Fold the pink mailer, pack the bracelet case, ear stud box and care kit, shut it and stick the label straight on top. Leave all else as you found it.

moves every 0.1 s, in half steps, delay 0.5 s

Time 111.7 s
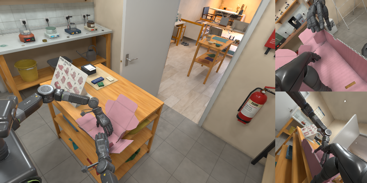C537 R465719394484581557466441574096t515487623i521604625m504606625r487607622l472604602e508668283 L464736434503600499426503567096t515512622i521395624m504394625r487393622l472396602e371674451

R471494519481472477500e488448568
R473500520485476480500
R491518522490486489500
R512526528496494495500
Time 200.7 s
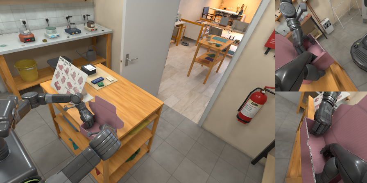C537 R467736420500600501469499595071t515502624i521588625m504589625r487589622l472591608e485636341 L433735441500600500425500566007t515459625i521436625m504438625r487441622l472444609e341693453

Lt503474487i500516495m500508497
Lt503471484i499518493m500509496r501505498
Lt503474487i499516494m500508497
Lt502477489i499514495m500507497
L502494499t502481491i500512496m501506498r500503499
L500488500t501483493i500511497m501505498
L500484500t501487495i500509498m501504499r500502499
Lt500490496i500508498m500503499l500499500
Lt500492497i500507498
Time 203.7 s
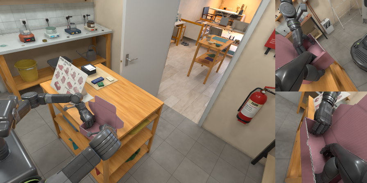C537 R467736420500600501469499595071t515502624i521588625m504589625r487589622l472591608e485636341 L433735441500600500425500566005t516458624i521437626m504439625r487442621l472443609e340693453

Lt500494498i500507498m500503499
Lt500495498i500506498r500501500
L498500501t500497499i500503499m500502499
L498494501t500499500i499500500m500501500r500501500
L498492501t500501500i500499500m500499500r500499500l500499500
L499492498t500502500i500499500m500498500r500498500l500498500
Lt500502500i500499500r500498499l500497500
Lt500503500i500498500m500498500r500497499l500497500
Lt500512500i500492499m500493499r500492500l500492500
Lt500516500i500490499m500489499r500490500l500490501
Li500493500m500492500l500490500
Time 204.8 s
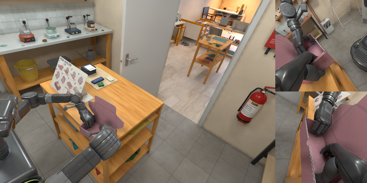C537 R467736420500600501469499595071t515502624i521588625m504589625r487589622l472591608e485636341 L432735441500600500425500566008t516459624i521435626m504437626r487440622l472442609e340693453

Lt499508500i500499500m500497500l500492500
Li500503500m500502500
L500496500l500498500
L498474501i500502500
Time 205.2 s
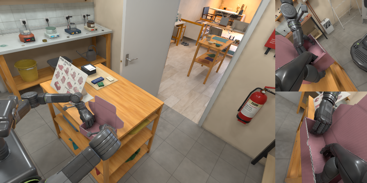C537 R467736420500600501469499595071t515502624i521588625m504589625r487589622l472591608e485636341 L432734441500600500425500566021t516467624i521430625m504432625r487434621l472436609e340693453

L494448502
L496426501
L500420500e506464506
L513420493e517462507
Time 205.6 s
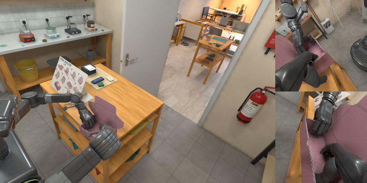C537 R467736420500600501469499595071t515502624i521588625m504589625r487589622l472591608e485636341 L432734441500600500425500566035t515477624i521427625m504428625r487429621l473426609e340693453

L523430488
L536452483
L544476480
L538504482
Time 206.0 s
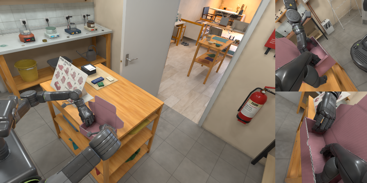C537 R467736420500600501469499595071t515502624i521588625m504589625r487589622l472591608e485636341 L431724441500600500425500566034t515478624i521428625m504429625r487428621l473426609e340688454

L527522486
L513528493
L506526498
L500524500
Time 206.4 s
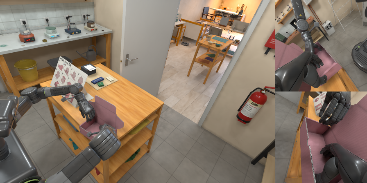C537 R467736420500600501469499595071t515502624i521588625m504589625r487589622l472591608e485636341 L436712439500600500425500566034t515478624i521428625m504429625r487428621l473426609e347683454

L499522498
L499528498
L500536500
L500536500
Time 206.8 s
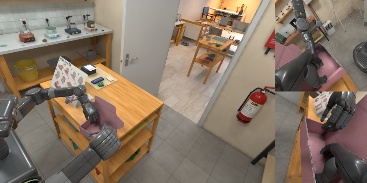C537 R467736420500600501469499595071t515502624i521588625m504589625r487589622l472591608e485636341 L440716437499600500425500566034t515478624i521428625m504429625r487428621l473426609e350686454

L500534500498500501500t501501501
Lt501501502
hold
hold
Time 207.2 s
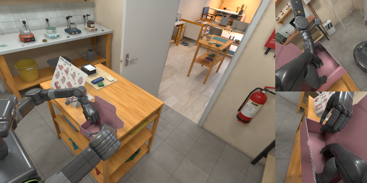C537 R466736420500600501469499595071t514503624i521589625m504589625r487589622l472591608e485636341 L441717437500600501425500566034t514477623i521428625m504429625r487428621l473426609e350686454

R501504496 L500518500
R501488496 L498502501t502501502
R501472497 L500488500t502502502
R502458499t501504500i500496500m500497500r500492500l500494501 L498476501t501503501i500499500m500499500r500499500l500499500e496484501
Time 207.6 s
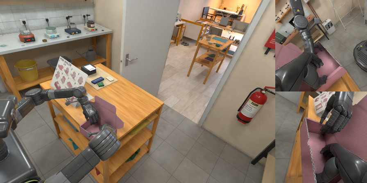C537 R466736420500600501469499595071t514503624i521589625m504589625r487589622l472591608e485636341 L441718437500600502424499565034t514477624i521428625m504429625r487428621l473426609e350686454

R496458495502504499500t501514500i500491500m500494500l500492501 L496474499e494486500
R493462492502506499500t500502500i500498500m500498500r500500499l500498500 L492482501499502496500t499500499
R491460493501508497500t500504500i500496500m500495500r500498500l500496500e480468490 L489492504499504496500
R494452494501510497500t499503500i500492500m500490500r500494500l500491500e480464484 L486496509499504496500t499499499
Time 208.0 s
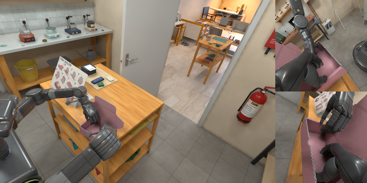C537 R467734420500600501469499595069t515505624i521589625m504589625r487589622l472591608e485634339 L441717438499600501425498566034t516477625i521428625m504429625r487428621l473426609e350686454

R492444490501510497500t500510500i500489500m500488500r500488500l500490500e475458477 L484494510499502496500
R497438484501508496500t500510499i500495500m500498500r500494500l500497500e477458472 L483492506501500496500
R507444477501496491500t502524495i499489498m500496499r500495500l500498500e497472461 L480494505501498496500
R518450473502482489500t500501500i500498500m500497500r500498500e523492450 L480494503501496497500
